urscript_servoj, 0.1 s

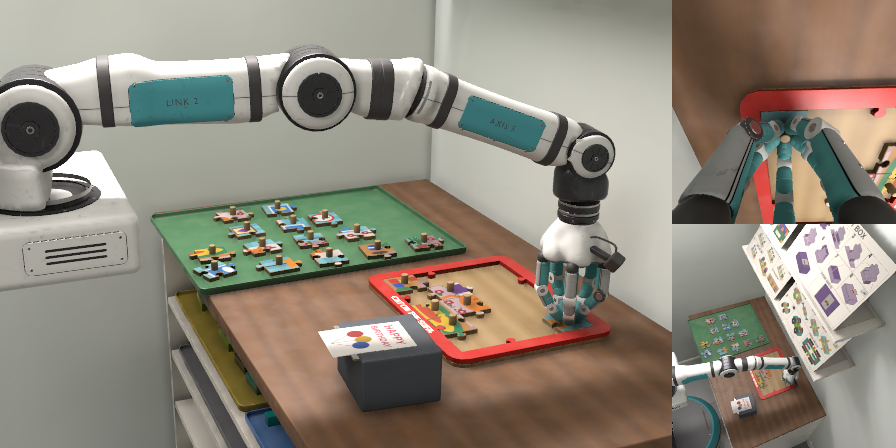R joints 9 80 31 0 69 -134, 797 -120 790, 0 0 -100, -57 82 0, 10, tips 0 -12 147, 13 -4 148, 8 11 147, -7 10 148, -12 -4 147. Torso joints 662. Base. Camera -9 -1254 1423, 33 88 -34, 93 -36 0
servoj([0.1608, 1.3950, 0.5450, -0.0030, 1.2020, -2.3404])
rq_move(239)
set_thumb([0.000, -0.012, 0.147])
set_index([0.013, -0.004, 0.148])
set_middle([0.008, 0.011, 0.147])
set_ring([-0.007, 0.010, 0.148])
set_little([-0.012, -0.004, 0.147])
set_torso([0.662])
set_base([0.000, 0.000, 0.0000])

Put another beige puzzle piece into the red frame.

servoj([0.1614, 1.3907, 0.5533, -0.0034, 1.1987, -2.3409])
rq_move(228)
set_thumb([0.000, -0.017, 0.146])
set_index([0.017, -0.005, 0.147])
set_middle([0.011, 0.015, 0.146])
set_ring([-0.010, 0.014, 0.147])
set_little([-0.016, -0.005, 0.146])
